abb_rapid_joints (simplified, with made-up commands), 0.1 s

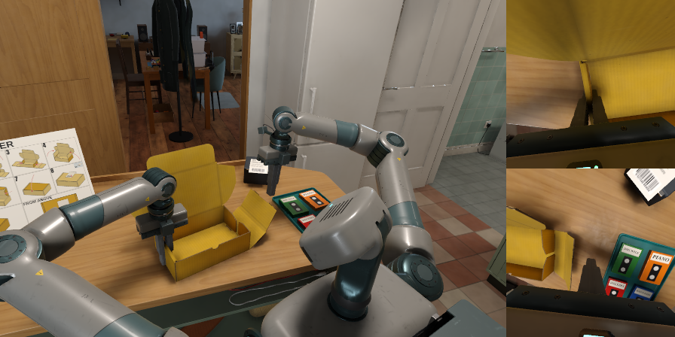R joints 114 42 -92 98 -67 96 -123, 583 -209 1015, 0 11 -99, 4 -99 -11, 0. L joints 110 40 -97 112 -75 90 -106, 544 179 921, 1 1 -100, 5 -100 -1, 9. Torso joints 543. Base. Camera -177 358 1631, 73 -47 -49, -52 -85 5
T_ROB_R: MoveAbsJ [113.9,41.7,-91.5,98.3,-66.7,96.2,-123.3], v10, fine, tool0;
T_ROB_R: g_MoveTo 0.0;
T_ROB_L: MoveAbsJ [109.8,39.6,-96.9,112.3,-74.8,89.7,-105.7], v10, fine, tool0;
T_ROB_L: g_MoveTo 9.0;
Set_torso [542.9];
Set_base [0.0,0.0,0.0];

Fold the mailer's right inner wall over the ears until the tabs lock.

T_ROB_R: MoveAbsJ [109.1,41.9,-93.3,102.6,-70.6,90.1,-121.6], v300, fine, tool0;
T_ROB_L: MoveAbsJ [109.2,39.6,-97.1,112.0,-74.7,89.4,-106.4], v30, fine, tool0;
T_ROB_L: g_MoveTo 6.5;
Set_base [0.0,-0.2,0.0];
